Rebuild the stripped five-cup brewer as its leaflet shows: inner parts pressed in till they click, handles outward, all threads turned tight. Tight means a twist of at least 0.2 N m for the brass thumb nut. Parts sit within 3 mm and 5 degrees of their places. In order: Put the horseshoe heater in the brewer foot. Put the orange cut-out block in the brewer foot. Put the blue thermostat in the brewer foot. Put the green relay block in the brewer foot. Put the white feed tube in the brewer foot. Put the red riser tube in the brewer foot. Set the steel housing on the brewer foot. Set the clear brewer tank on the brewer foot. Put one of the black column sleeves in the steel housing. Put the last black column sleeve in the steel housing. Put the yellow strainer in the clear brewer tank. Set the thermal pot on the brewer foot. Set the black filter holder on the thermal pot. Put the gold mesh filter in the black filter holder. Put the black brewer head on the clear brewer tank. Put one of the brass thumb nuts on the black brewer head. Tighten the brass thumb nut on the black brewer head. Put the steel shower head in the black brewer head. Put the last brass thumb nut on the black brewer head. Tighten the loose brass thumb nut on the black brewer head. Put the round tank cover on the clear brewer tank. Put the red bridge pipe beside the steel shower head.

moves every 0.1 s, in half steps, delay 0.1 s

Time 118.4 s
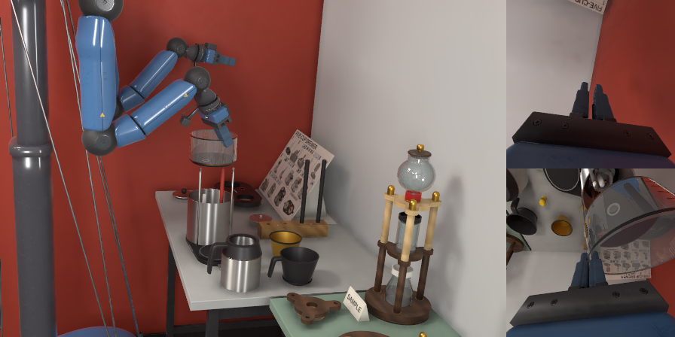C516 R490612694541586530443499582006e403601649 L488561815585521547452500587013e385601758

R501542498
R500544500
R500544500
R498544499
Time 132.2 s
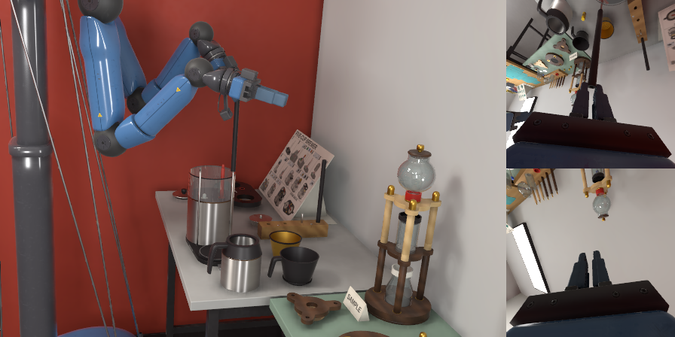C516 R526562615594521474527500596013e411601647 L497576694556577468551499586013e416590735

L500512500
L500530500
L499554502
L499572502
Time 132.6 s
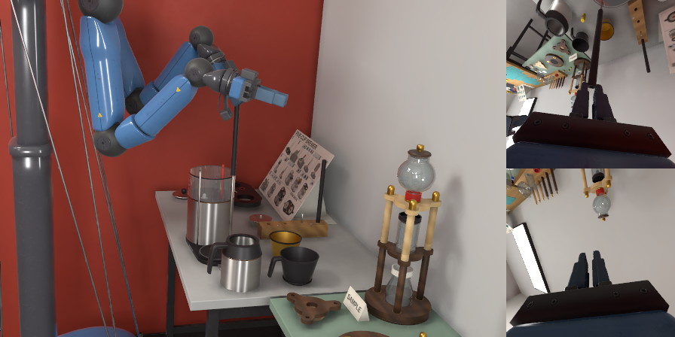C516 R526562615594521474527500596013e411601647 L498580694556577468551499586013e414591736

L499584502
L499588502
L499590502
L499590502
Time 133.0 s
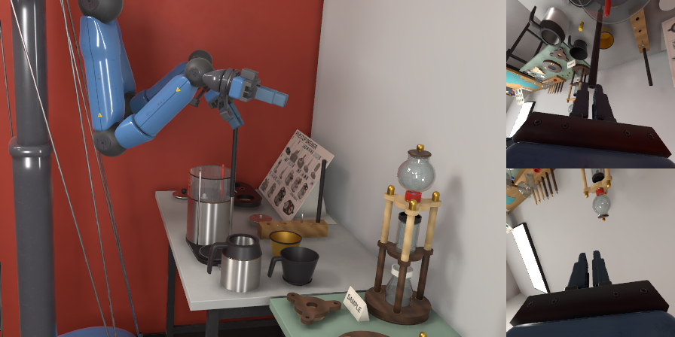C516 R526562615594521474527500596013e411601647 L498599694556577468551499586013e404596741

L500590500500502500500
L500588500
L499584502
L499578502
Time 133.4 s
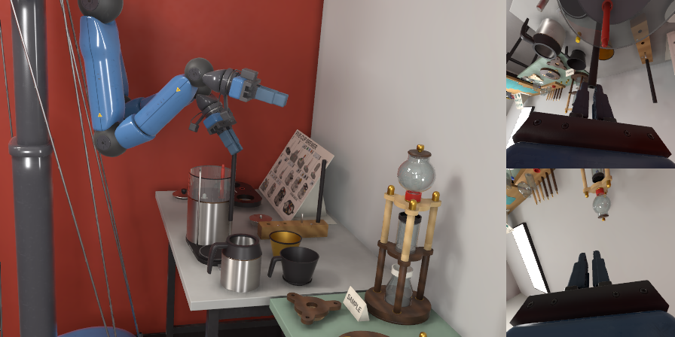C516 R526562615594521474527500596013e411601647 L498617694555577467551499586013e397598744

L497570500
L498560499
L500544500
L499530502
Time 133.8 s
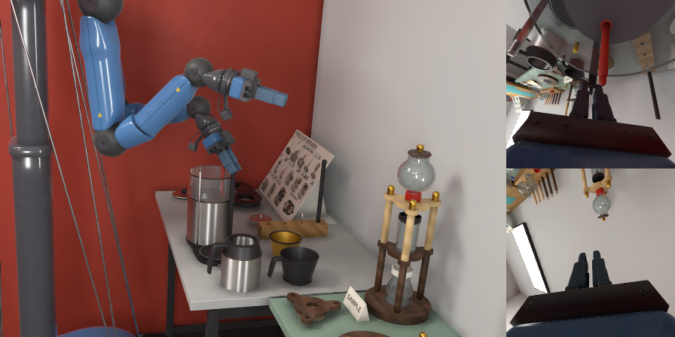C516 R526562615594521474527500596013e411601647 L498634694555577467551499586013e393599746

L499518502
L500510500
hold
hold
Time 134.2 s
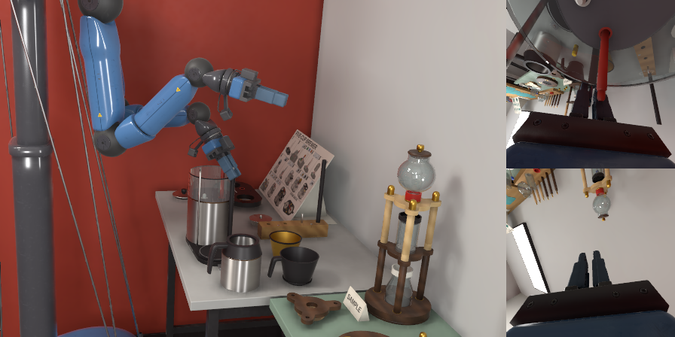C516 R526562615594521474527500596013e411601647 L498637694555577467551499586013e393599746

hold
L500504500500500500510
L500504500500500500507
hold
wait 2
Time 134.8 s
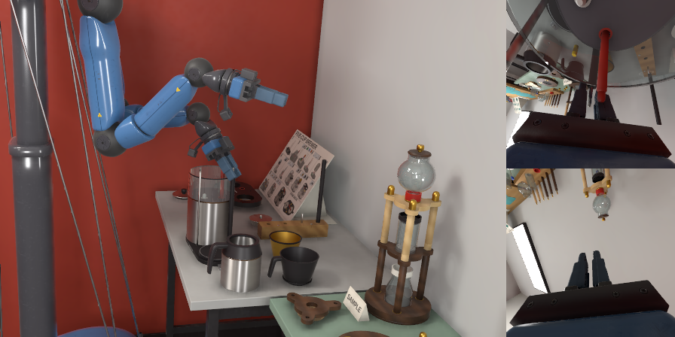C516 R526562615594521474527500596013e411601647 L497638694555577467551499586023e392599746

hold
hold
hold
hold
hold
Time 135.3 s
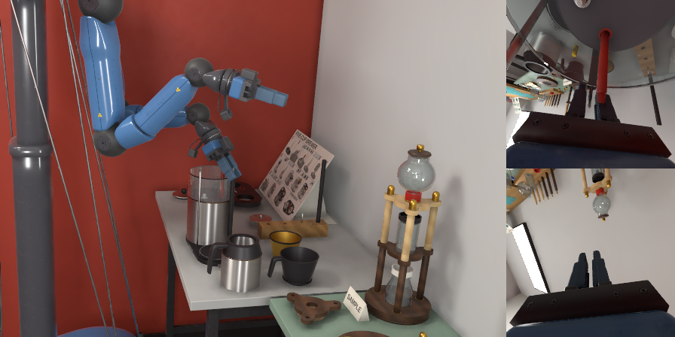C516 R526562615594521474527500596013e411601647 L498638694555576467551499586020e392599746

hold
L500498500
hold
hold
hold
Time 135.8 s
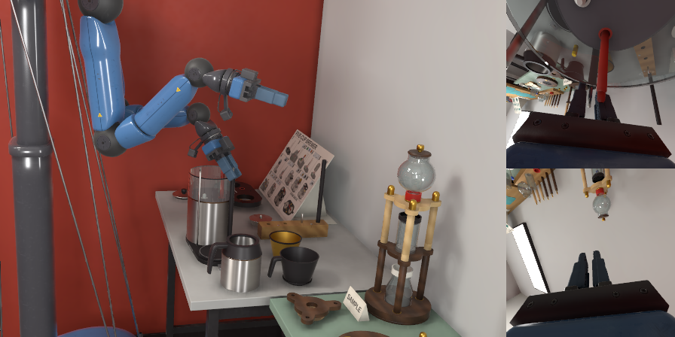C516 R526562615594521474527500596013e411601647 L498638694556576467551499586020e392599746

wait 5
R504504511500498500517 L498492499
R508510525502496501500 L498480499
R516520544502492504500 L500462500
R524530560501488506500 L500446500
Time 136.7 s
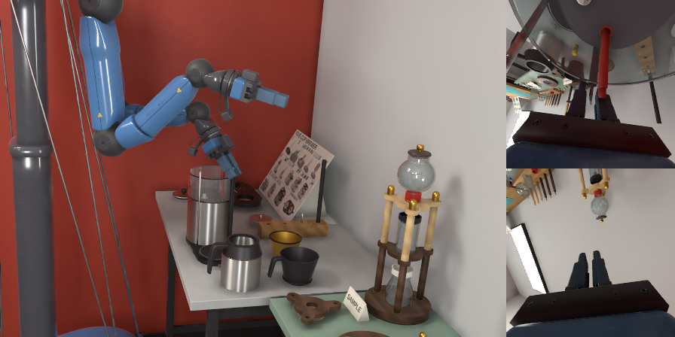C516 R527563618595521475525500597013e411601647 L497636694555577467551499586020e393599746

R528538577501486506500 L500428500
R532542587502484507500 L502414501
R534544592501482508500 L499408507500498500500
R534544592501482508500 L499410517498494499500
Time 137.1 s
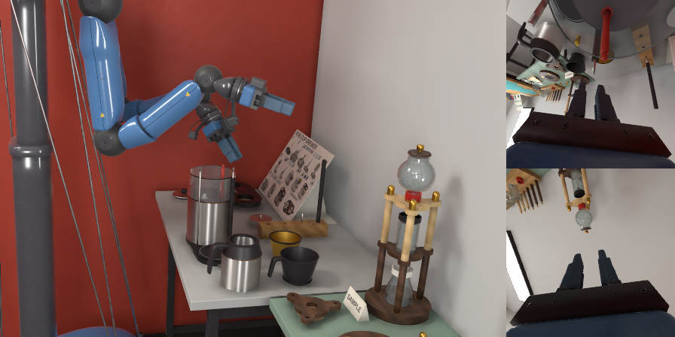C516 R532570631595525484517500599030e411601648 L497623694556576467551499586020e395599745

R534544589501482508500 L500424536497490495500
R533544590501482508500 L498436557496486492500
R531544592501482508500 L494450577496480489500
R531542592499482507500 L495460593493476487500
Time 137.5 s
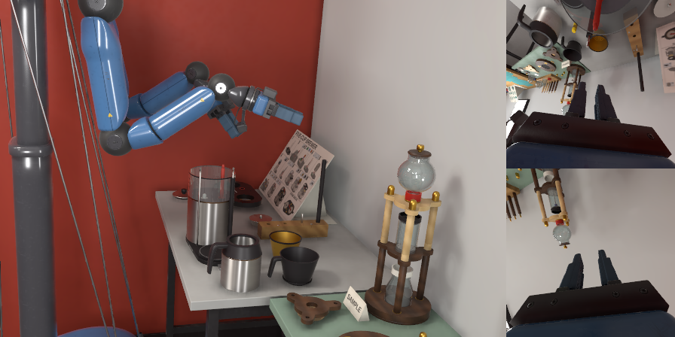C516 R540580651595531496504500600030e415600650 L497605700559574469546499589020e397599746

R533542590499482507500 L494464600494476485500
R533544590499482507500 L493464602495476483500
R533544590498482509500 L494464600497474485500
R531544589500482510500 L494464600497474485500
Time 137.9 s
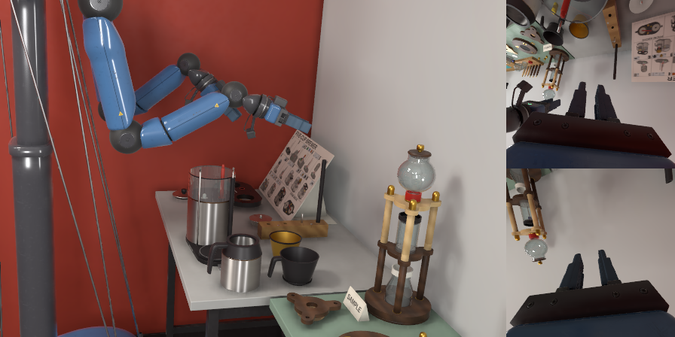C516 R549590674592537510489500599030e422599653 L496594723573565479528500596020e388600751

R531544589501482508500 L494464600497474485500
R531544589499482507500 L494464600498474483500
R531542589497482507500 L491464601500474484500
R531542589497482507500 L490462602500474484500
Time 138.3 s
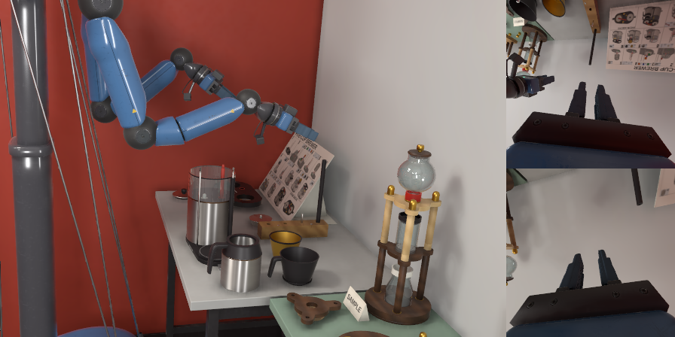C516 R556601694588543522476500597030e431596658 L494587745583556492509500600020e381601753

R531544589498482509500 L491462603501474483500
R531544589498482509500 L491464603503474484500
R532542587497482507500 L490464602503474484500
R531542586497482507500 L491464601503474484500
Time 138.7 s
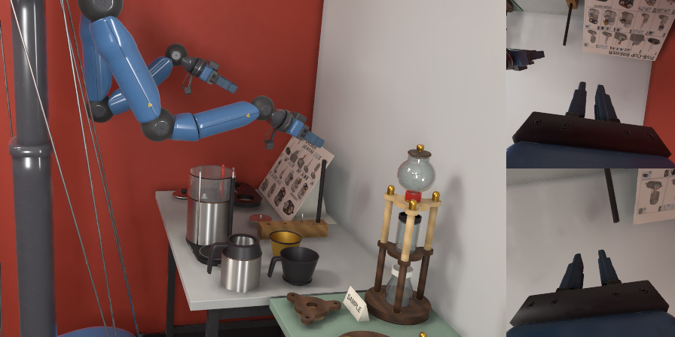C516 R563610714581549532463500593030e442591665 L492578768589545509490500599020e378601754

R527538578498484506500 L490462602503474484500
R523532564498486506500 L489462604505474484500
R517522547499490504500 L489462604507474485500
R510514529499494502500 L488462601507474485500
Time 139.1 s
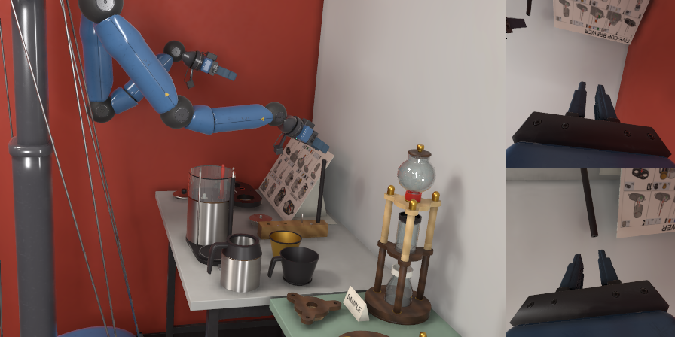C516 R569619731574553540452500588030e454582673 L490570791590534527471500596020e379601754

R504506511499498502500 L487466590506476487500
L490472574504480488500
L493478553505486491500
L495488532504490495500
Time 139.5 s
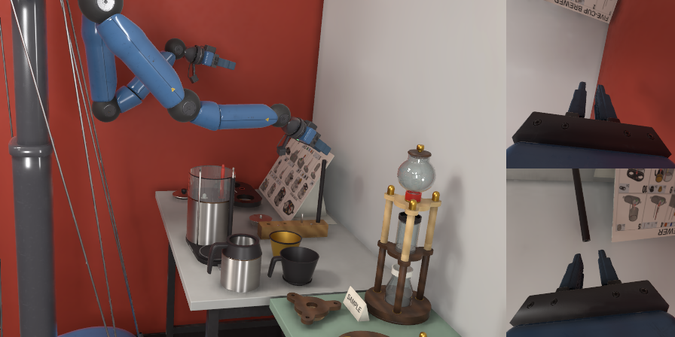C516 R571621735573554542450500587030e457579675 L488564809587524542456500590020e383601757

L497494516
hold
R500500500
hold
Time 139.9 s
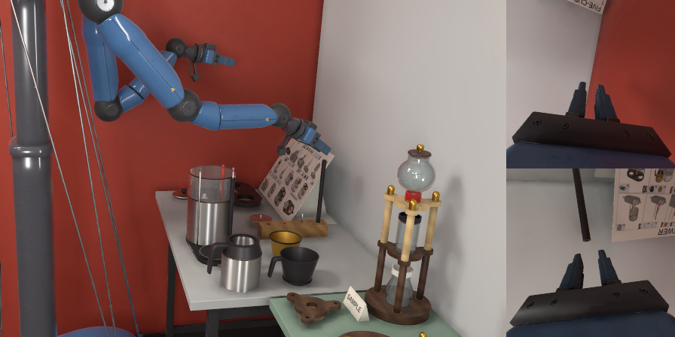C516 R571621735573554542450500587030e457579675 L487561816585521548451500587020e384601757

hold
R498504499
R498510499
R500518497
R500524497
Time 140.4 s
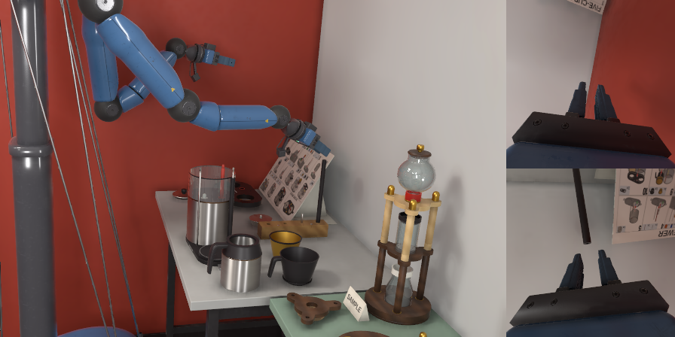C516 R571622735573554542450500587030e457579675 L487561816585521548451500587020e384601757

R498530496
R498530499
R500528500
R500526500
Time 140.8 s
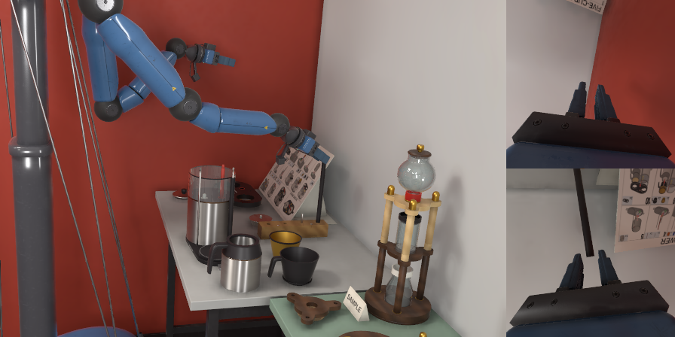C516 R571628734573554542450500587030e458578675 L487561816585521548451500587020e384601757

R498520499
R498512499
R500506500
hold
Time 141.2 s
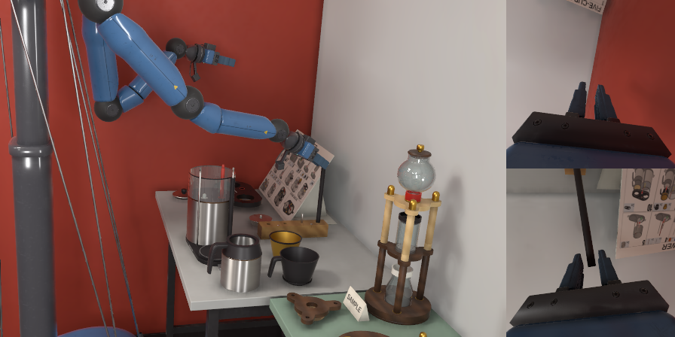C516 R571633734573554542450500587030e459577676 L487561816585521548451500587020e384601757

hold
R500498500500500500470
hold
hold
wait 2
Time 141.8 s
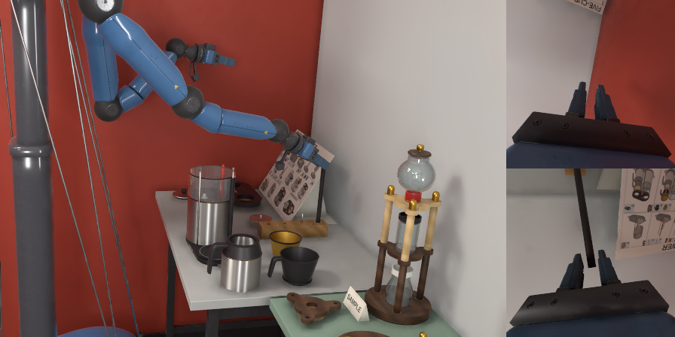C516 R571633734573554542450500587023e459577676 L487561816585521548451500587020e384601757

hold
hold
hold
R498490499
R498478499
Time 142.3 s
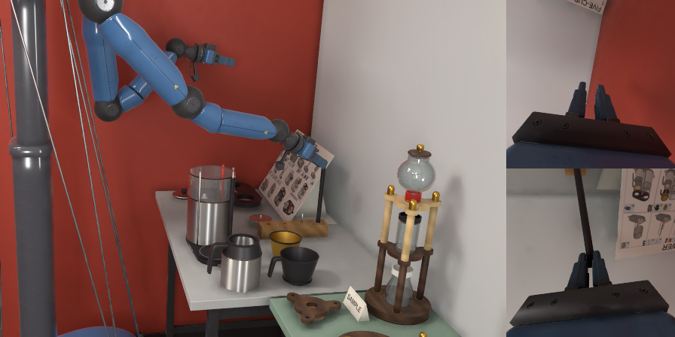C516 R571633734573554542450500587013e459577676 L487561816585521548451500587020e384601757

R500462500
R500448500
R497434500
R494426501501498498500
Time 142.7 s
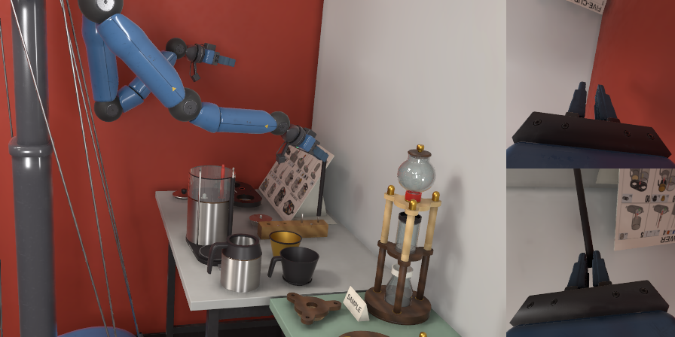C516 R571626734573555542450500587013e457579675 L487561816585521548451500587020e384601757

R482432503501494498500
R465440505500490500500
R441452509500484500500
R423462513500478500500
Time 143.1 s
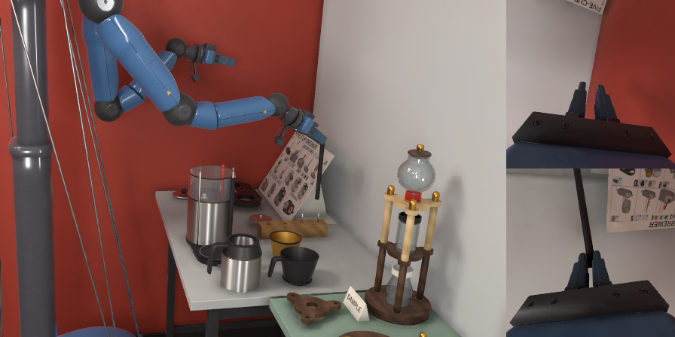C516 R566611735571554545447500584013e453583673 L487561816585521548451500587020e384601757

R409470514500474500500
R402472516500472500500
R399476517500470500500
R399476517500470500500
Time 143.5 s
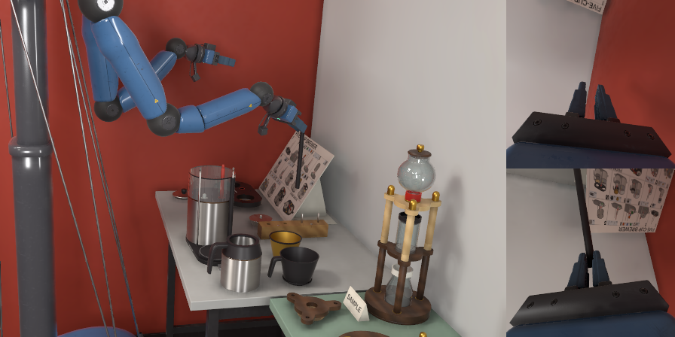C516 R548603737562555557432500574013e442590669 L487561816585521548451500587020e384601757

R399476517500470500500
R398476516502470501500
R398476516502470501500
R398476516500470500500
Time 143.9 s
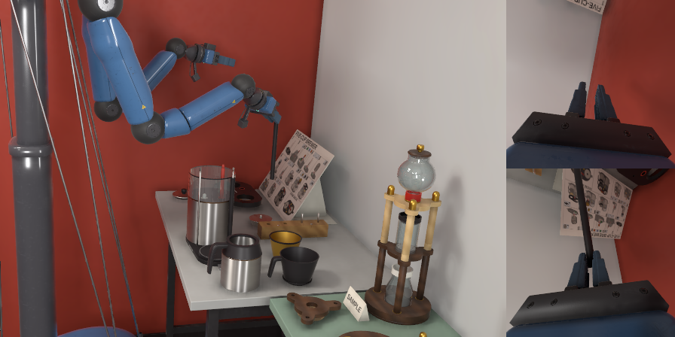C516 R528598740550555567419500559013e432595664 L487561816585521548451500587020e384601757

R409478514500474500500
R424482511500478500500
R444488509500482500500
R465492505502488501500
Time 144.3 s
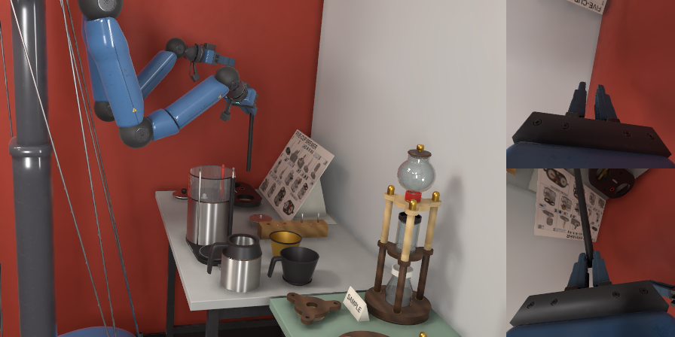C516 R505593743534555577408501540013e425598662 L487561816585521548451500587020e384601757

R485496503
hold
hold
hold
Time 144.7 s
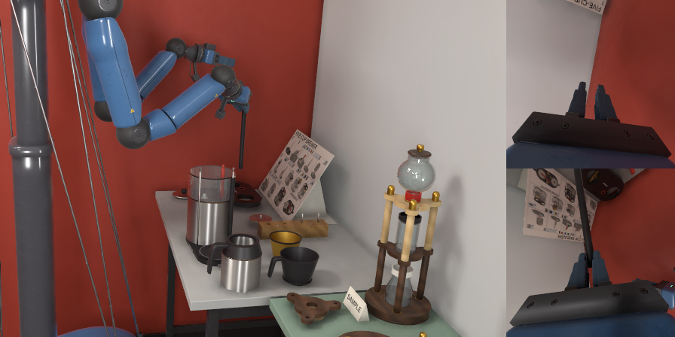C516 R501592744529554579406500535013e424598661 L487561816585521548451500587020e384601757

B500499499
B503493493
B509482481
B515468467
